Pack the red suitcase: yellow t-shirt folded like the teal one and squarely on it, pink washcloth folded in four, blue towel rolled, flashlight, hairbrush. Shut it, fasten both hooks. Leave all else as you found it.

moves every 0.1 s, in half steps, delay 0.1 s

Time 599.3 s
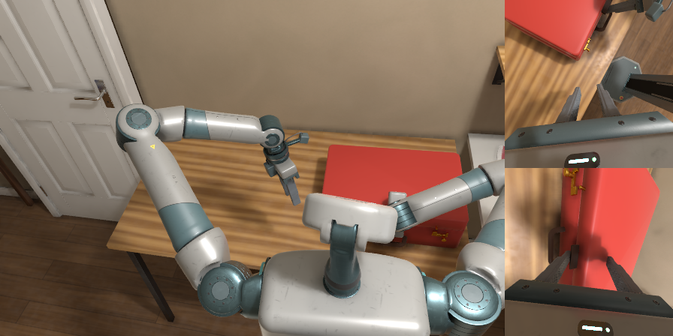C546 R583789465514577562517436575089e651705427 L504756458521598494541486410040e413661442

L528542499489468472500e468548503
L528542499490468470497
L527544498490468470500
L527544498490466470500
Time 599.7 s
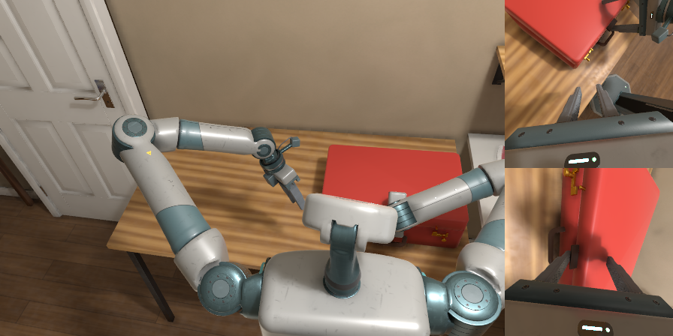C546 R583789465514577562517436575089e651705427 L509763458537592493554472420037e408669443

L528544499489466472500e465570503
L528544499489466472500e465580503
L528544499490468470500e464580501
L527544498489466469500
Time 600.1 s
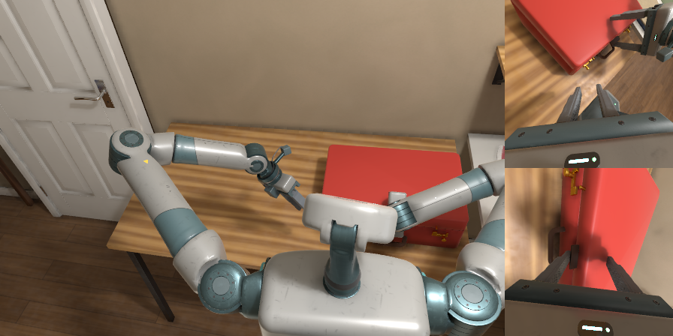C546 R583789465514577562516436575089e651705427 L514771459553585496562458434037e402680443

L527542498489466469500e472576497
L528542499487466470500e472588497
L528544499489468472500e474600495
L530544497489468472500e476612492
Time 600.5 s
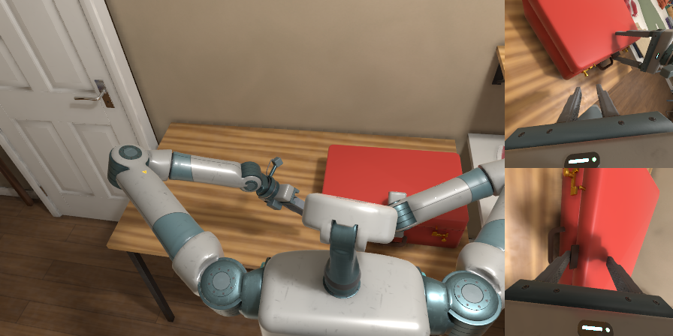C546 R583789465514577562516436575089e651705427 L518778459567574502565443450037e397693442

Re500498500 L528544496490468470500e473622482
L528542496490468470500
L527542498490468470500
L528542499491468473500e485648461
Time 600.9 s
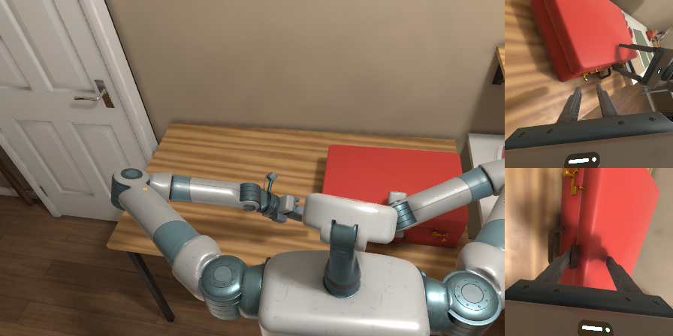C546 R583789465514577562516436575089e651705427 L523786458577563511562430465037e392712440

L527542501491468473500e489644454
L526542499491470473500
L526542499491470473500
L526540499491472476500
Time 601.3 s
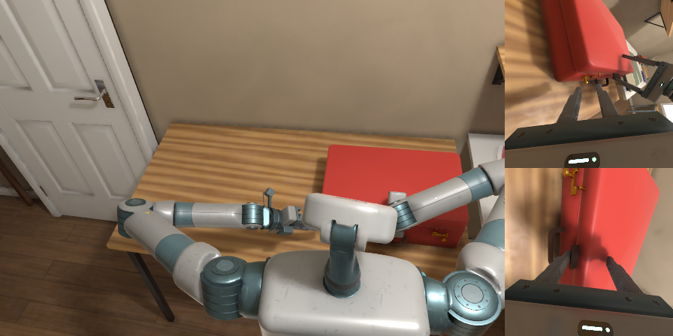C546 R583789465514577562516436575089e651705427 L528793459583551522555419480037e390736433

L518530499493478482500
hold
hold
hold
